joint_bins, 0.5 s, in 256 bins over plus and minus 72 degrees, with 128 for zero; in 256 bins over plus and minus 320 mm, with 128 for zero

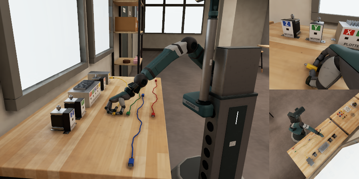R joints -98 42 84 4 51, -76 722 -3, -51 29 -81, 50 86 -1, 4, tips 18 33 107, 18 61 108, 6 43 74. Torso joints 476. Base. Camera -1047 938 439, 91 -30 -29, -32 -95 1

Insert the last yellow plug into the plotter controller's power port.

128 128 128 128 128 1 128 131 126 129 124 126 128 128 127 128 128 128 128
